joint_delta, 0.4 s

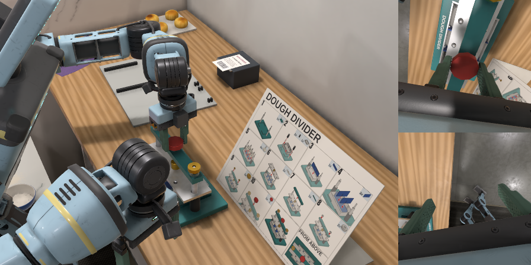R joints 141 64 -93 104 -76 105 -99, 468 -363 1058, 0 0 -100, -64 -77 0, 110. L joints 120 19 -79 96 93 -102 -157, 487 46 985, 0 0 -100, 81 58 0, 45. Torso joints 385. Base. Camera 577 -953 1789, -2 79 -61, 100 2 -1

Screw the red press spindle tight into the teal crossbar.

L497502503501498499444493 B500500500
